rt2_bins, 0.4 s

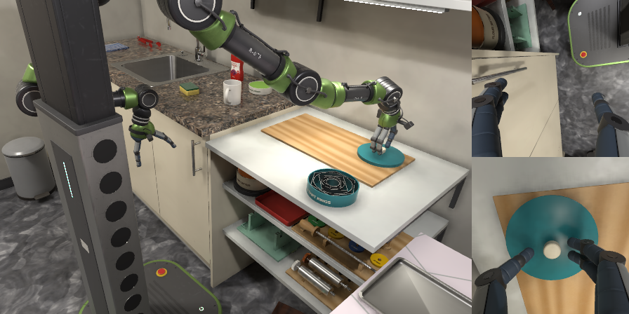R 744 -471 908, 0 0 -100, -99 10 0, 51, tips 0 -34 145, 12 34 147, -12 35 147. L 214 179 825, 34 -10 -94, -89 28 -35, 126, tips 0 75 145, 12 -74 147, -12 -74 147. Base. Camera -460 -886 1526, 63 59 -50, 70 -72 2

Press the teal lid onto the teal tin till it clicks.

0 128 128 124 128 128 128 180 128 133 128 128 124 128 128 124 128 128 128 128 128 128 128 0 128 128 128 128 128 128 128 128 128 128 128 128
